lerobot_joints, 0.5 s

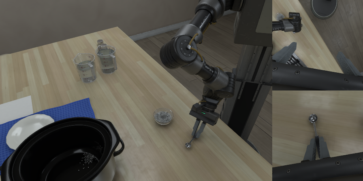R joints 79 22 -133 118 -72 -57 37, 438 -268 20, 48 -20 -85, -37 -93 1, 11. L joints 158 -7 -118 94 -40 64 -156, 385 -45 543, 0 0 -100, 0 100 0, 110. Torso joints 922. Camera 1085 -293 797, -72 -27 -65, -31 95 -5
{"right_j1.pos": 79.2, "right_j2.pos": 21.5, "right_j3.pos": -133.2, "right_j4.pos": 118.4, "right_j5.pos": -71.7, "right_j6.pos": -57.4, "right_j7.pos": 36.7, "right_grip.pos": 10, "left_j1.pos": 158.2, "left_j2.pos": -6.5, "left_j3.pos": -117.9, "left_j4.pos": 94.0, "left_j5.pos": -40.2, "left_j6.pos": 64.4, "left_j7.pos": -156.2, "left_grip.pos": 100, "t1.pos": 922.0}

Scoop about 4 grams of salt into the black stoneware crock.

{"right_j1.pos": 78.8, "right_j2.pos": 22.0, "right_j3.pos": -133.2, "right_j4.pos": 117.9, "right_j5.pos": -70.5, "right_j6.pos": -57.8, "right_j7.pos": 35.2, "right_grip.pos": 0, "left_j1.pos": 158.2, "left_j2.pos": -6.5, "left_j3.pos": -117.9, "left_j4.pos": 94.0, "left_j5.pos": -40.2, "left_j6.pos": 64.4, "left_j7.pos": -156.2, "left_grip.pos": 100, "t1.pos": 922.0}
